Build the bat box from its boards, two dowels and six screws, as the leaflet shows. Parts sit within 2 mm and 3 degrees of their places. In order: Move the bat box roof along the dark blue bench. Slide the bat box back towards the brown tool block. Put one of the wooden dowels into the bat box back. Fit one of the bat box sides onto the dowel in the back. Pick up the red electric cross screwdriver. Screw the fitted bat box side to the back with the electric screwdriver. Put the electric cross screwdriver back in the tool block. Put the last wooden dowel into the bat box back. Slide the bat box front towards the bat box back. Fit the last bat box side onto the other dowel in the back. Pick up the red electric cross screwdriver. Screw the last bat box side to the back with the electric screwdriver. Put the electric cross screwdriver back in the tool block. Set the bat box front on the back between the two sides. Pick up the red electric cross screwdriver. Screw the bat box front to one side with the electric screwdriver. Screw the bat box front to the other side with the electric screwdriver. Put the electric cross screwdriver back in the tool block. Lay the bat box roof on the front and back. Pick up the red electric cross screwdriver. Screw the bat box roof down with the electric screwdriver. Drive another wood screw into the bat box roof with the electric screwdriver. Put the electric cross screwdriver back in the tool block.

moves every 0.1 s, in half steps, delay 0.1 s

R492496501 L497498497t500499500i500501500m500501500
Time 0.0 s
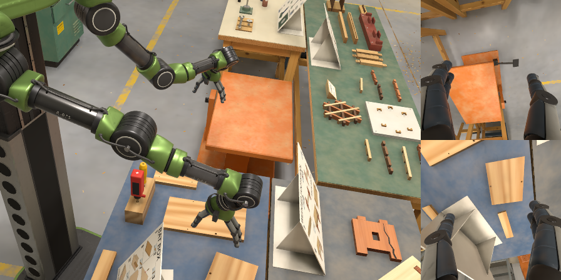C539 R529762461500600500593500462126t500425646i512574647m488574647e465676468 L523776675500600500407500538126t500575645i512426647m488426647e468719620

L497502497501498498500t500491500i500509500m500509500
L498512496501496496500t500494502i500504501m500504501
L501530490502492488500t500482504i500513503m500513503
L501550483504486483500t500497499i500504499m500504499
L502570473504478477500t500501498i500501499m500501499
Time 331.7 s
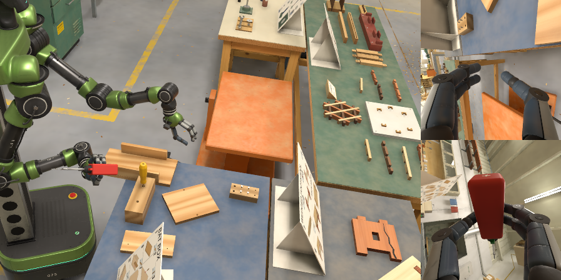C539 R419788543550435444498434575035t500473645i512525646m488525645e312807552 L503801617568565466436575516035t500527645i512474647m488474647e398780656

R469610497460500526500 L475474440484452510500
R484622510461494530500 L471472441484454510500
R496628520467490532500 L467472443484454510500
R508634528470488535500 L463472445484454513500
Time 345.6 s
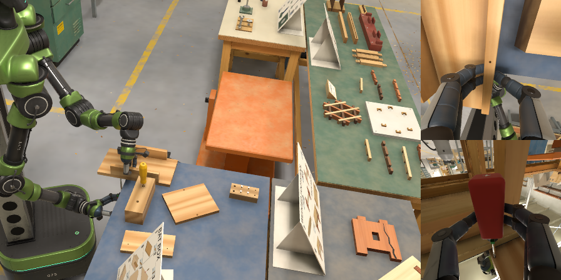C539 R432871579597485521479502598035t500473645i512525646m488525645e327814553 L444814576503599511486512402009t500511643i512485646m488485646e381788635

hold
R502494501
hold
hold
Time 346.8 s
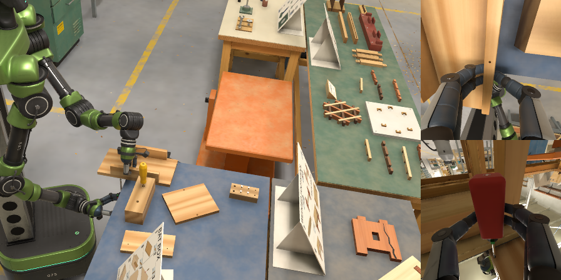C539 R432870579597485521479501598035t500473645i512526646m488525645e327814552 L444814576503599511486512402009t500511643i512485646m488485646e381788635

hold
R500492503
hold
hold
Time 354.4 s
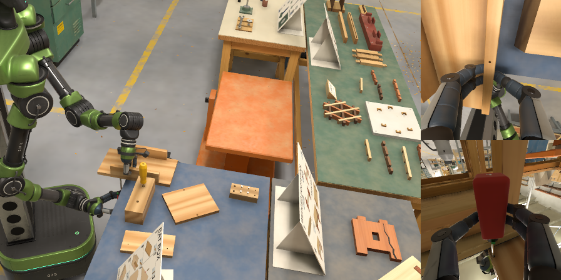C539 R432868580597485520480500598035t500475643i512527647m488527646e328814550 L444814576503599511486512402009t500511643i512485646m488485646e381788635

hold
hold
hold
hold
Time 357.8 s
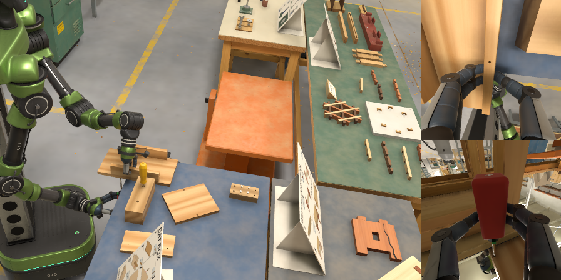C539 R432868579597485521479501598035t500475643i512527647m488527647e327814552 L444814577503599511484511402009t500511642i512485646m488485646e381788635

L497530503
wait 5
L497526503
L497520503
L497512503
L497506503
L497500503
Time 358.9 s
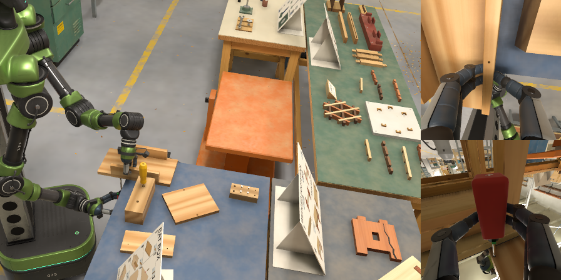C539 R432868579597485521479501598035t500475643i512527647m488527647e327814552 L444814576502599511484512402009t500510642i512484646m488485646e381788635

L497498503
L497498503
hold
L497500503
L497502503
L497508503
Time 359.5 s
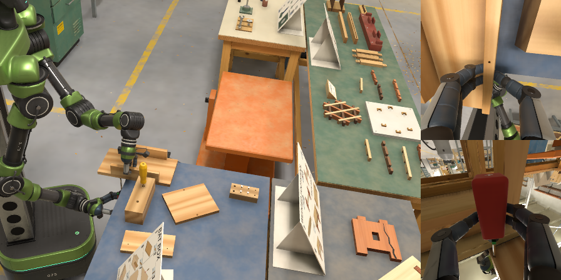C539 R432868579597485521479502598035t500475643i512527647m488527647e327814552 L444814577502599511484511402009t500511642i512485646m488485646e381788635

L497514503
L497520503
L497526503
L497530503
L497532503
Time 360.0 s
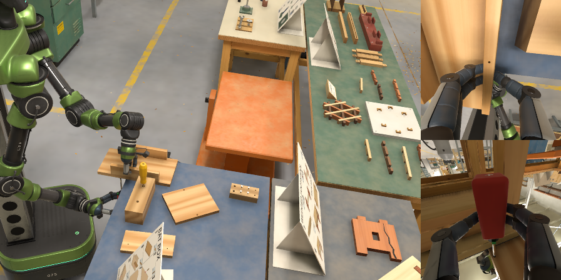C539 R432868579597485521479502598035t500475643i512527647m488527647e327814552 L444814576503599511484511402009t500510642i512484646m488485646e381788635

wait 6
L498530506
hold
hold
hold
R500496500
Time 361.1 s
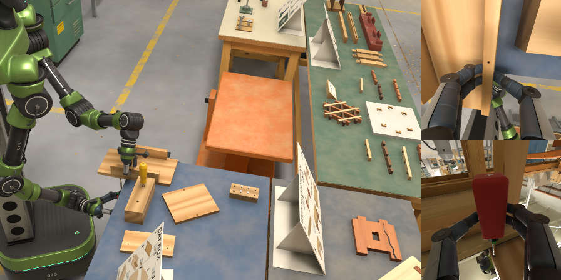C539 R432868579597485521479502598035t500475643i512527647m488527647e327814552 L444815576503599511484511402008t500510641i512484646m488484646e381788635

R500494500
R498492499
R500492500
hold
R502492501
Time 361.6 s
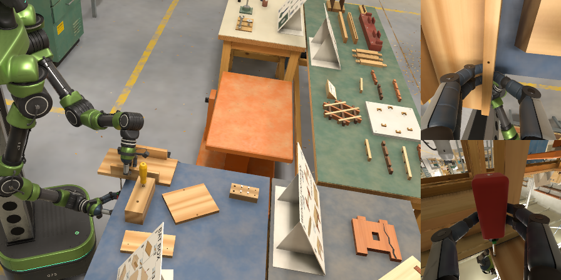C539 R432868579597485521479502598035t500475643i512527647m488527647e326814552 L444815576503599511484511402008t500510641i512484646m488484646e381788635

hold
hold
hold
R502490504
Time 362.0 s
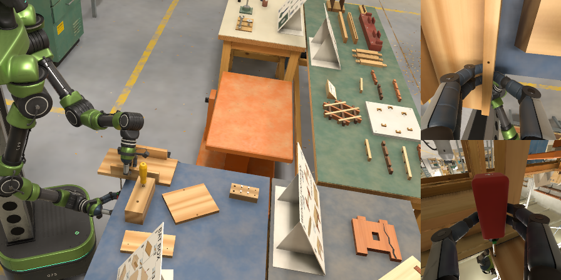C539 R432868578597485521479502598035t500475643i512527647m488527647e326814552 L444815576503599511484511402008t500510641i512484646m488484646e381788635

hold
hold
R500490503
hold
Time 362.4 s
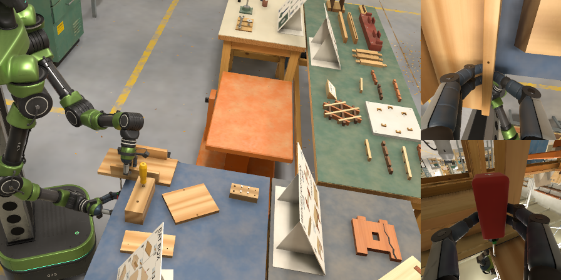C539 R432868579597485520480502598035t500475643i512528647m488527647e326814551 L444815576503599511484511402008t500510641i512484646m488484646e381788635

hold
R500490503
hold
hold
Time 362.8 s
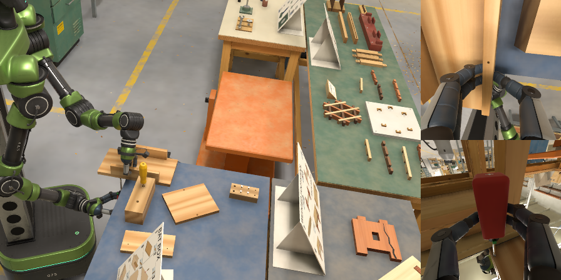C539 R432868579597485520480502598035t500476643i512528647m488527647e326813551 L444815576503599511484511402008t500510641i512484646m488484646e381788635

hold
R500490503
hold
hold
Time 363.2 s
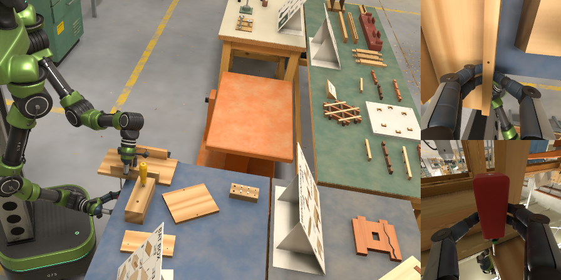C539 R432868579597485520480502598035t500476643i512528647m488528647e326813551 L444815576503599511484511402008t500510641i512484646m488484646e381788635

R500490503
hold
hold
R500490506
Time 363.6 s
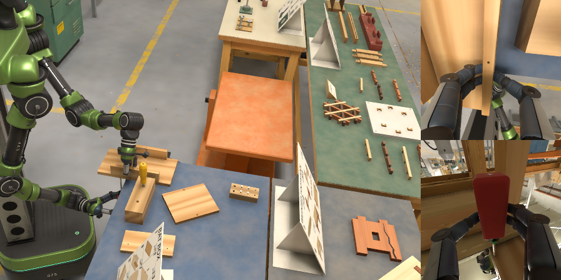C539 R432867579597485520480502598035t500476642i512528647m488528647e326813551 L444815576503599511484511402008t500510641i512484646m488484646e381788635

hold
hold
R500490503
hold
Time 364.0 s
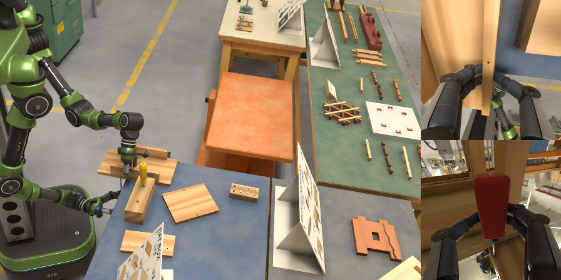C539 R432867579597485520480502598035t500476642i512528648m488528647e326813551 L444815576503599511484511402008t500510641i512484646m488484646e381788635

hold
Rt500529488
R499490504
hold
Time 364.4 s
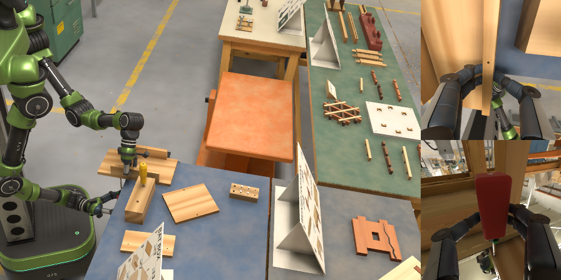C539 R432867579597485520480502598035t500477642i512529648m488529647e326813551 L444815576503599511484511402008t500510641i512484646m488484646e381788635

R500488506
hold
hold
hold
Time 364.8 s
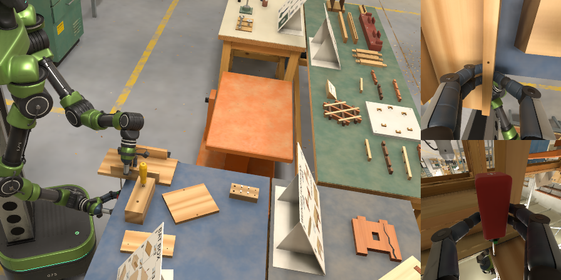C539 R432867579597485520480502598035t500477642i512529648m488529647e326813550 L444815576503599511484511402008t500510641i512484646m488484646e381788635

R499488504
hold
hold
hold
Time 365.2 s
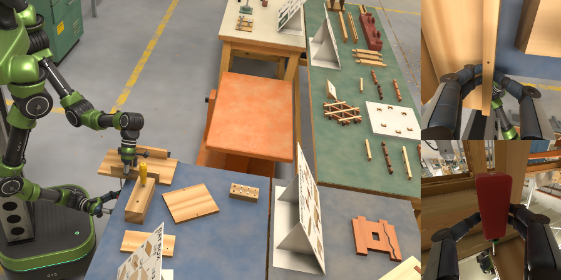C539 R432867579597485519481501598035t500477642i512529648m488529647e326813550 L444815576503599511484511402008t500510641i512484646m488485646e381788635

hold
hold
R499486504
hold
hold
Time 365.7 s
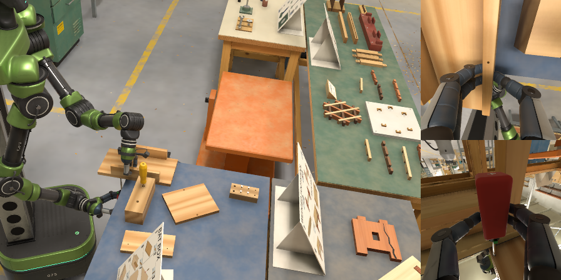C539 R432867579597485519481502598035t500477642i512529648m488529648e326813550 L444815576503599511484511402008t500510641i512484646m488485646e381788635

hold
hold
hold
R500486506
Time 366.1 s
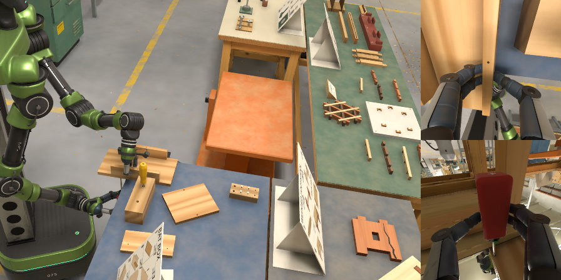C539 R432867579597485519481502598035t500478641i512530648m488529648e326813550 L445814576503599511484511402008t500510641i512484646m488485646e381788635

hold
R499484504
R498484506
hold
hold
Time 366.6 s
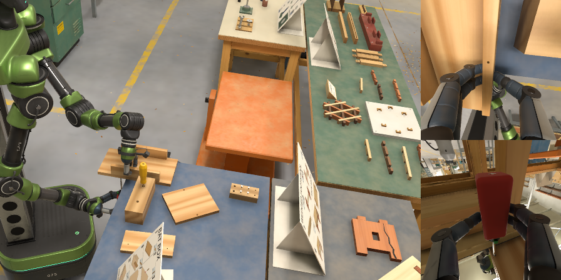C539 R432867579597485519481502598035t500478641i512530648m488529648e326813550 L445814576503599511484511402008t500510641i512484646m488485646e381788635

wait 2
R500484506
hold
R499484504
hold
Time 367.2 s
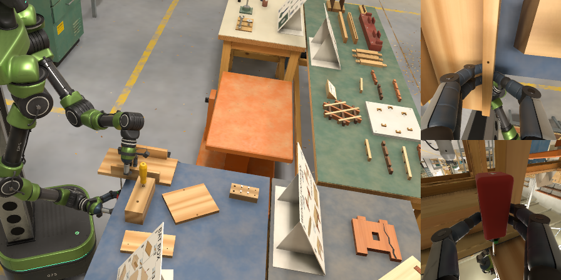C539 R432867579597485519481502598035t500478641i512530648m488530648e326813550 L445814576503599511484511402008t500510641i512484646m488484646e381788635

hold
hold
R500484506
hold
hold
R499484507
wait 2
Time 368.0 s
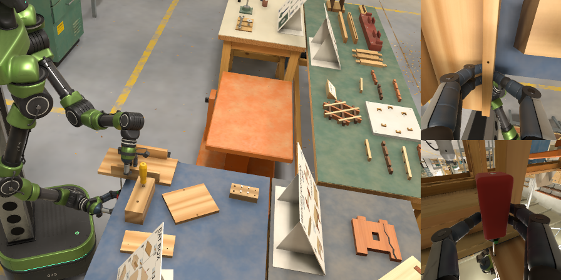C539 R432866579597486519481502598035t500478641i512530648m488530648e326813550 L445814576503599511484511402008t500510641i512484646m488484646e381788635

hold
hold
hold
R499484504
hold
hold
L494534508
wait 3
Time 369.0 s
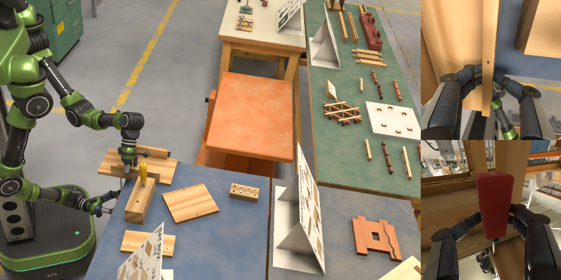C539 R432866578597486519481502598034t500478641i512530648m488530648e326813550 L445814576503599511484511402008t500510641i512484646m488484646e381788635

hold
hold
hold
hold
hold
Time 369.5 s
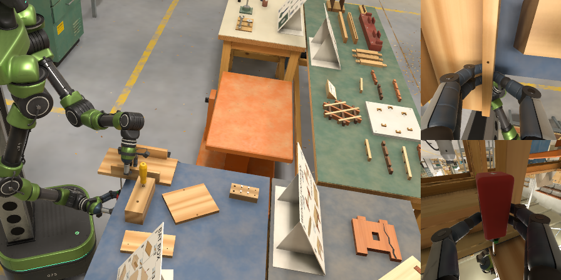C539 R432866578597486519481502598034t500478641i512530648m488530648e326813550 L445814576503599511484511402008t500510641i512484646m488484646e381788635

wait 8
R500482506
hold
hold
hold
hold
hold
R499484507
hold
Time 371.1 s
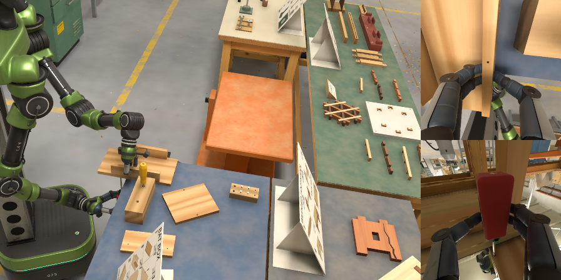C539 R432866578597486519481502598034t500478641i512530648m488530648e326813550 L445814576503599511484511402008t500509641i512483646m488484646e381788635

hold
hold
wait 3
R499486504 Lt500486494i500515495m500515495
R499490504 Lt500499500i500501500m500501500
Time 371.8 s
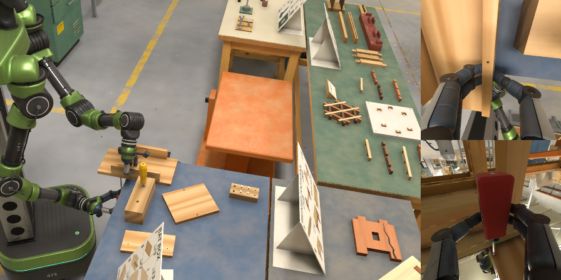C539 R432866579597486519481502598034t500478641i512530648m488530648e326813550 L445814576503599511484511402008t500509641i512483646m488484646e381788635

R499498502 Lt500501500i500499500m500499500
R496514499 Lt500503500i500499500m500498500
R494532498 Lt500503500i500498500m500497500
R494542498 Lt500510501i500493499m500492499
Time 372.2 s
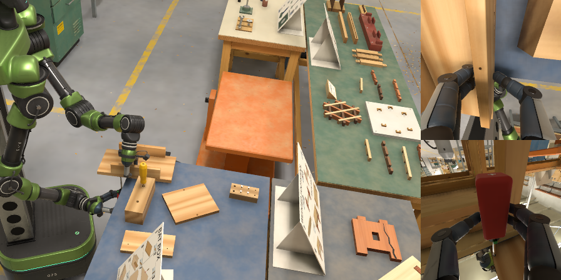C539 R432866579597484520480501598035t500477642i512529648m488529647e325813551 L444819577502599512484512402014t500512641i512480647m488482647e380789636

R496544499t500530486i500469488m500471489 L497494500t500514503m500493500
R497536500 L499490502t500511503
R497522500 L499484502i500498500
L499478502t500502501
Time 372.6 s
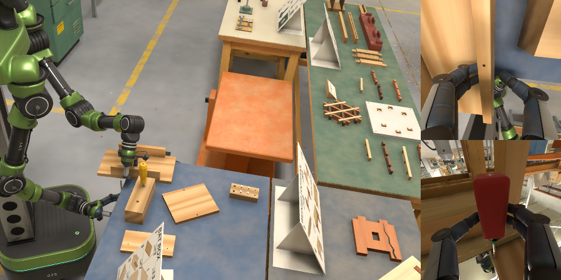C539 R432873578597484521479502598035t500476642i512528647m488528647e329815554 L444818577502599511484511402034t500525644i512474646m488475647e380789636

L497476500t500501501
L497476500
L497480500
L497482500
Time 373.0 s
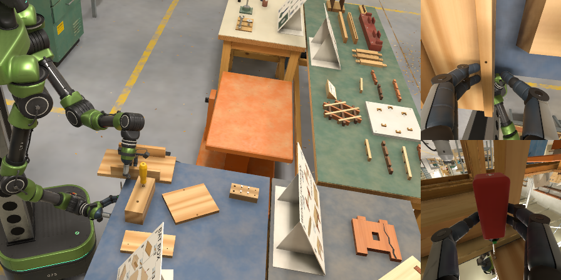C539 R432874578597485521479502598035t500476642i512528647m488528647e329815554 L444815577502599511484511402035t500527645i512473646m488475647e381788635

L497476500
L497466497
R499498502t500532485i500470489m500472490 L497456497
L497452495
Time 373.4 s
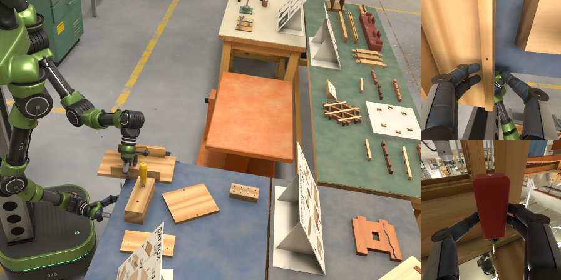C539 R432874578597485521479502598035t500476642i512528647m488528647e329815554 L444811577502599511484511402035t500527645i512473646m488475647e382786634

L497458497
L497468497
L497480500
hold
